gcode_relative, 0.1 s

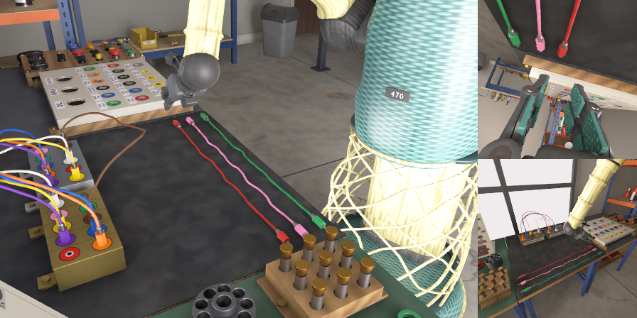R 503 -474 97, -29 -76 -58, 93 -37 1, 35. Base. Camera 1173 352 531, -64 -57 -51, -67 75 0

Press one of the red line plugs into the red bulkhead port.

G91 G1 X-1.6 Y0.0 Z-11.2 A-2.3 B1.1 C0.9 S35.1
